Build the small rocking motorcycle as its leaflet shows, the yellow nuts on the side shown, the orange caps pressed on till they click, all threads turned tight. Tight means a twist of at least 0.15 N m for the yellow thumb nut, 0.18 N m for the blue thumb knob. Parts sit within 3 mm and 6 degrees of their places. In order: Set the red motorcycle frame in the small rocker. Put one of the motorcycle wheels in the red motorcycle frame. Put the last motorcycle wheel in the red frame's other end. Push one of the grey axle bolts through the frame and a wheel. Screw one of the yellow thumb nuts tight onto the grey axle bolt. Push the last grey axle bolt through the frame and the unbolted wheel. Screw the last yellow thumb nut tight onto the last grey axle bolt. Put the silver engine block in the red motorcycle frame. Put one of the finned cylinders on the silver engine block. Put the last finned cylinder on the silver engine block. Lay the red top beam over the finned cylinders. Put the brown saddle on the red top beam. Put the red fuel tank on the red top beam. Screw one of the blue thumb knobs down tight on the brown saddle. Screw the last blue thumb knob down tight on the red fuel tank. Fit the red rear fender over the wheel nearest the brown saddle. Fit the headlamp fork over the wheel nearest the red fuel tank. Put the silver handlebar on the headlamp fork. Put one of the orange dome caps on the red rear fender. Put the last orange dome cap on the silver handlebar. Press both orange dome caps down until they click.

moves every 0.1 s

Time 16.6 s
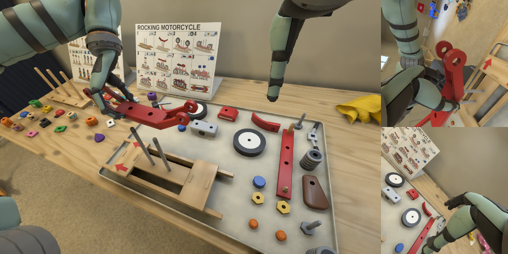C547 R528532302500600500541500591081t513490603i518589604m503590605e574479230 L456553320535593487540497591035t514485607i522437606m503437605e400517297 E525531

L501494470499499500500
L501501482
L500505491
L500504497
L501502498
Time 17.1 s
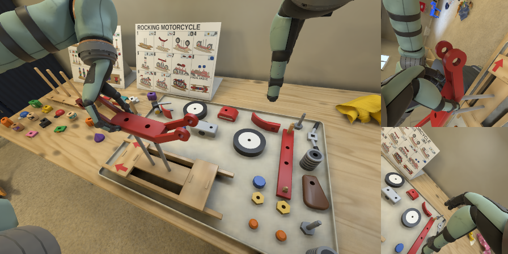C547 R528532303500600500541500591081t513490603i518589604m503590605e574479230 L456554311535593487539498592035t514485607i522437606m503437605e396518294 E525531

hold
hold
hold
L500498499500500499500
L500499499500500498500
L500500499500499498500
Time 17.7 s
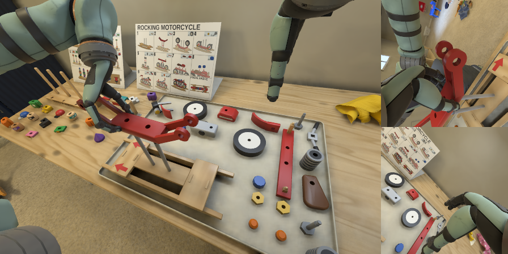C547 R528532302500600500541500591081t513490603i518589604m503590605e574479230 L456555311536592487539498592035t514485607i522437606m503437605e395518294 E525531

L501501498500499498500
L501502498
L500503498
L500504498
L501504499
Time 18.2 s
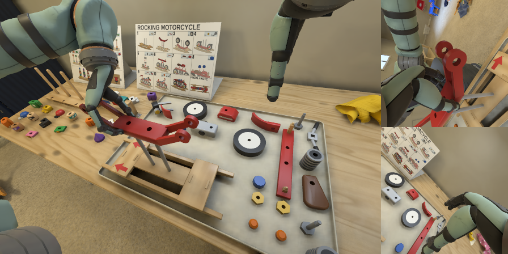C547 R528532302500600500541500591081t513490603i518589604m503590605e574479230 L456557311538592487539497592035t514485607i522437606m503437605e394519293 E525531

L501504499
L500504498
L500503498
L500503498
L501503499
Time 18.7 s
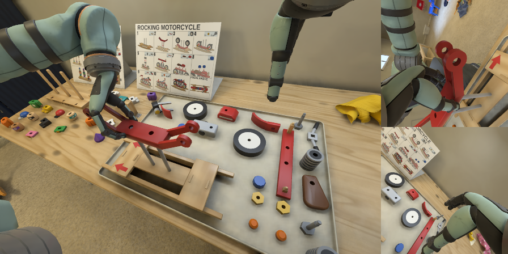C547 R528532302500600500541500591081t513490603i518589604m503590605e574479230 L456560311538592487539497592035t514485607i522437606m503437605e394520293 E525531

L501503499
hold
hold
hold
L500500498501500499500
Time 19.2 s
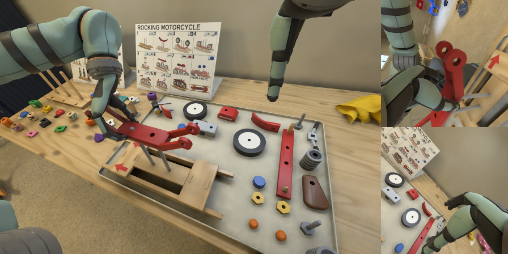C547 R528532302500600500541500591081t513490603i518589604m503590605e574479230 L456561311538592487539497592035t514485607i522437606m503437605e394520294 E525531

L500504498
L501510498500499500500
L501516498500499500500
L500522499
L500525499
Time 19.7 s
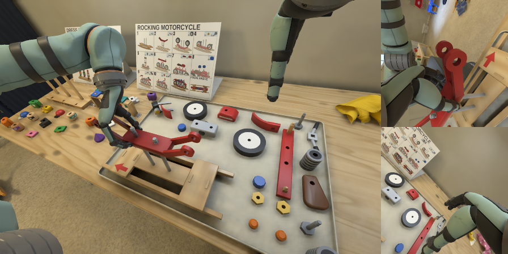C547 R528532303500600500541500591081t513490603i518589604m503590605e574479231 L456570311539591488538496592035t514485607i522437606m503437605e393522294 E525531

L500526499
L500526498e504502505
L501526498
L501525499
L500526499
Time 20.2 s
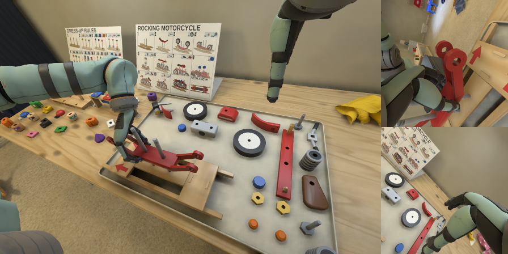C547 R528532303500600500541500591081t513490603i518589604m503590605e574479231 L457586311539591488538496592035t514485607i522437606m503437605e395525296 E525531

L500525499
L500521499
L500515498
L500508498
L501503499
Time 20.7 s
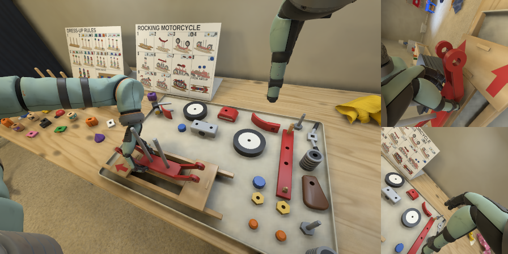C547 R528532303500600500541500591081t513490603i518589604m503590605e574479231 L456597311539591488538496592035t514485607i522437606m503437605e396528299 E525531

hold
L500499499
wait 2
Rt500499500i500501500
Rt500494498i500507497m500504498
Rt499487494i500513493m500511494
Rt500483489i500518488m500517489
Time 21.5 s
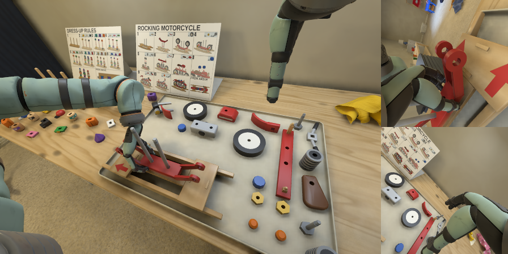C547 R528532303500600500541500591081t512487602i518592603m503592604e574479231 L456597311539591488538496592035t514485607i522438606m503437605e396528299 E525531

Rt499485489i500516488m500517488
Rt499491491i500511490
Rt498496495i500505494m500506495
Ri500503495
Rt502499498i500502497
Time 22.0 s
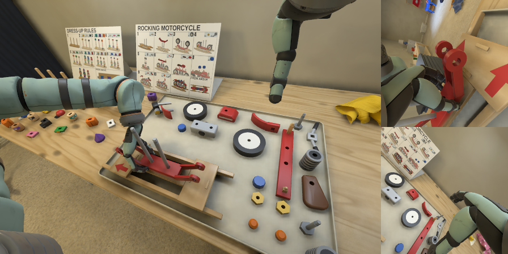C547 R528532303500600500541500591081t511470590i518608592m503610591e574479231 L456597311539591488538496593035t514485607i522438606m503437605e396528299 E525531

R501500499500502501500t502504503i500496503m500494504 Lt500485498i499507499m500507498
R502503499499505502500t502504504m500494504 Lt500499500i500501500m500501500
R504507498497509505500m500495504e506509511 Lt500501500i500499500m500499500
R507511498496515508500t500500501i500499501m501500500e512516517 Lt500501500i500498500m500498500
R509515498495521510500t500506504i500495503m500498501e511517518 L501498499t499516498i496502500m501500500
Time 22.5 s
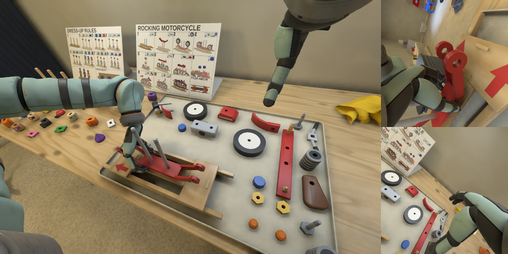C547 R529535303494600497551505586081t513473593i518605594m503605595e577483235 L456597311539591488538496592039t514488607i522437606m503436605e396528299 E525531

R509518498494524511500t500501501i500499501m500500501 Lt499511499i496505499m501502500
R508518498494525511500t500503502i500496503m500497502 L501493498t499504499i496509498m501504499
R508517498494525511500t500498499i500502499m500500501 L501486498t500492500i498511498m500505499
R508516498494525511500m500500499 L501478499t500492500
R507516499494526510500m500501499 L501470499t500500499i500486501m500490501
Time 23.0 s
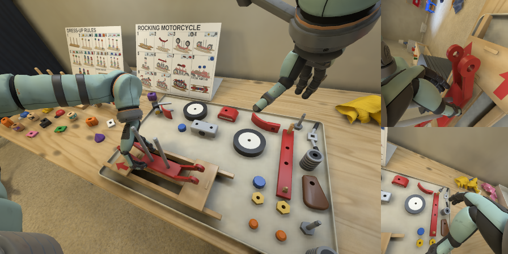C547 R533546302468595495582530549081t513475595i518604595m504604596e581489240 L456592311539591488538496593036t513491606i517445604m503440604e395526297 E525531

R506515499494526509500 L501462499t500502498
R505515499494526508500 L500455499i500485501m500490501
R505514500494526507500 L500449498t500501499
R505513501495526507500 L501445499
R505513501495527507500 L502450501498496502500e505488500
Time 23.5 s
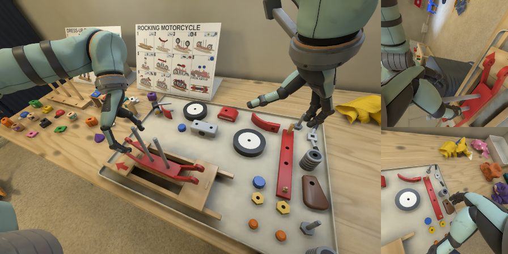C547 R535554303454588505589546499081t513474594i518605594m504605595e583495245 L456567311539591489538495593053t513493604i517428606m503428605e393522293 E525531

R505513501494527506500 L504461502496490504500
R504512501494526506500 L505474505494484505500
R503512502494526505500 L505486508493478506500
R502511503493527504500 L505492509492474507500
R502511503493527504500 L506494509492474508500
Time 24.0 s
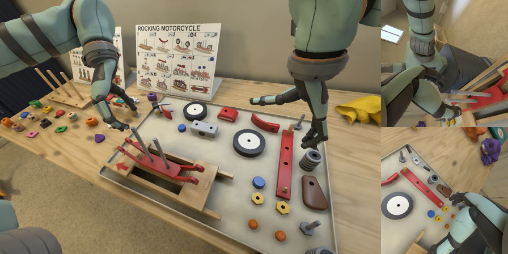C547 R537562305451585520570552450081t513474594i518605594m504605595e585502250 L458555315533594490504509600053t513494604i517428606m503428605e395520294 E525531

R502510504494526504500 L506495509492474508500
R502510504494526504500 L506495509491473507500
R502510505493527504500 L506495509492473507500
R501509506492527503500 L505495509492474508500
R500509506492526503500e496511509 L505495510492474508500
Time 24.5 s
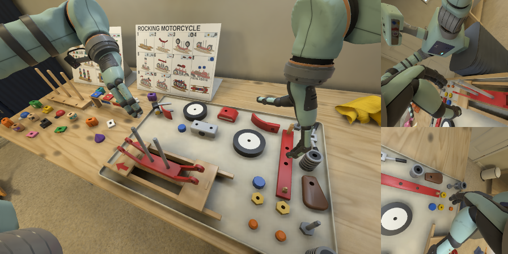C547 R538569309459585532530546416081t513474594i518605594m504605595e587510255 L461553321523597489453521586053t513494604i517428606m503428605e394521294 E525531

R500509506492526503500e497511508 L506495510492474507500
R500508507492527503500e498514509 L506495509492473507500
R500508508491527503500e498517510 L505495509492473508500
R500508510491526503500 L505495509492474508500
R499507511491526503500 L506495510492474507500e499497497
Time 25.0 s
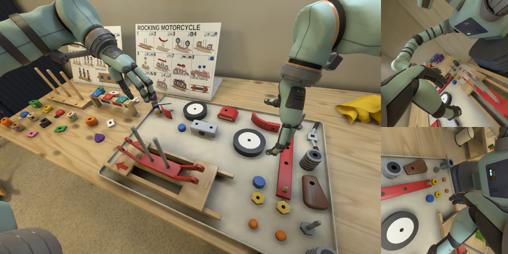C547 R538573314470589534486532406081t513474594i518605594m504605595e586517259 L463551327516597484418522552053t513494604i517428606m503428605e393521292 E525531

R498507511491526503500 L505494510492473507500
R498507512491526503500 L505493509492473508500
R498507514490525504500 L505490509492474508500
R498507516490525504500 L505486510492474508500
R498510515491524504500 L505484510492474507500
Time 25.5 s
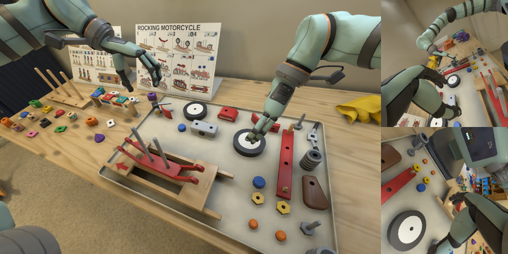C547 R537579323482594527436510423081t513474594i518605594m504605595e583525263 L466547333511596474401511496053t513494604i517428606m503428605e392519291 E525531

R498515513492521504500 L505483508493476507500
R499524509495516503500 L504485506494480506500
R500532505498509501500 L503489504496486503500
R499532502499504501500 L502494501498493502500
R500524500
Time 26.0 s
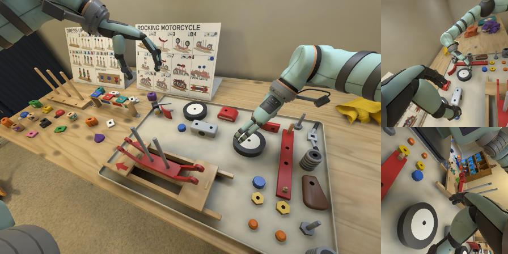C547 R536593328484596522419500442081t513474594i518605594m504605595e581537266 L468541337512594468406500465053t513494604i517428606m503428605e393518291 E525531

R500513498
R500504497
hold
hold
L501498499
